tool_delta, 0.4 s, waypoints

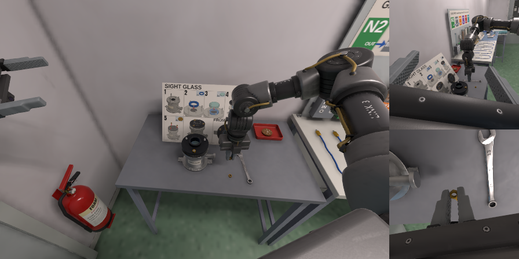R 153 563 430, -1 100 0, 100 1 6, 12. L -340 163 331, 94 -4 34, 33 34 -88, 110. Base. Camera 639, 0 68 73, 100 0 0

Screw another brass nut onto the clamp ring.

R522463442500500398497 L499500499500499500500 B500500499
